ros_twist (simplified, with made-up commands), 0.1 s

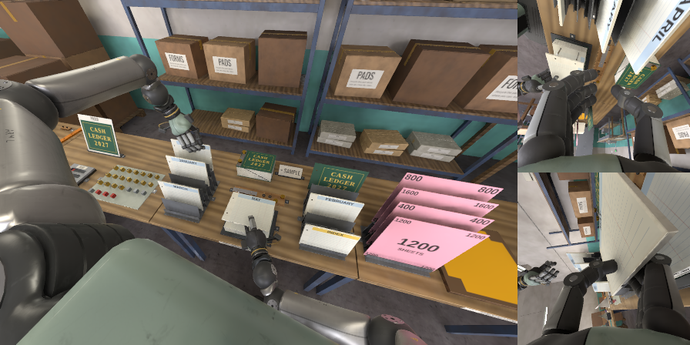R 426 209 142, 77 61 -19, -15 -12 -98, 0, tips 0 11 133, 23 28 148, 0 28 147, -23 28 148. L 542 502 352, 15 -34 -93, 93 38 1, 21, tips 0 20 145, 23 -18 146, 0 -18 147, -23 -18 147. Base. Camera 126 36 820, 60 27 -75, 41 -91 0

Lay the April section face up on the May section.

right_twist: {linear: {x: -0.005, y: 0.001, z: -0.023}, angular: {x: -0.04, y: 0.09, z: 0.04}}
right_gripper: {position: 0.000}
right_thumb: {thumb_x: 0.000, thumb_y: 0.000, thumb_z: 0.000}
right_index: {index_x: 0.000, index_y: 0.000, index_z: 0.000}
right_middle: {middle_x: 0.000, middle_y: 0.000, middle_z: 0.000}
right_ring: {ring_x: 0.000, ring_y: 0.000, ring_z: 0.000}
left_twist: {linear: {x: 0.064, y: 0.131, z: -0.021}, angular: {x: 0.30, y: -0.17, z: -0.12}}
left_gripper: {position: 0.021}
left_thumb: {thumb_x: 0.000, thumb_y: 0.000, thumb_z: 0.000}
left_index: {index_x: 0.000, index_y: 0.000, index_z: 0.000}
left_middle: {middle_x: 0.000, middle_y: 0.000, middle_z: 0.000}
left_ring: {ring_x: 0.000, ring_y: 0.000, ring_z: 0.000}
cmd_vel: {linear: {x: 0.000, y: 0.000}, angular: {z: 0.00}}
